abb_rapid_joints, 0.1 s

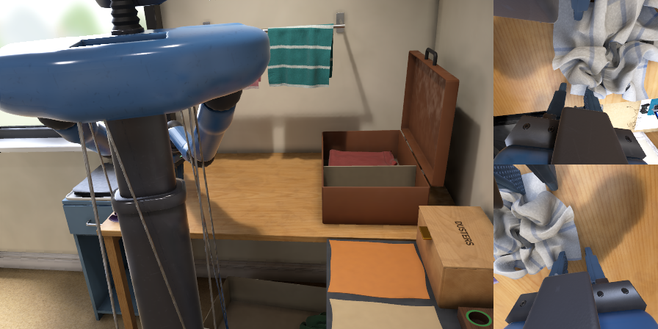R joints -17 37 61 4 -96 -41, 629 -38 781, 2 7 -100, 84 -53 -2, 36. L joints -11 49 39 3 -91 -115, 669 86 780, -6 -5 -100, -80 60 2, 36. Torso joints 599. Base. Camera -1080 -116 1516, 92 -12 -38, -16 -98 -8
T_ROB_R: MoveAbsJ [-16.6,37.0,61.1,3.6,-95.7,-40.6], vmax, fine, tool0;
T_ROB_R: g_MoveTo 35.8;
T_ROB_L: MoveAbsJ [-11.3,48.8,39.3,3.2,-90.7,-115.4], vmax, fine, tool0;
T_ROB_L: g_MoveTo 35.7;
Set_torso [598.7];
Set_base [0.0,0.0,0.0];

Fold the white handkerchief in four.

T_ROB_R: MoveAbsJ [-16.6,37.1,60.8,3.6,-95.4,-40.6], vmax, fine, tool0;
T_ROB_L: MoveAbsJ [-11.2,49.0,38.1,3.2,-89.8,-115.4], vmax, fine, tool0;
Set_base [0.0,0.1,0.0];
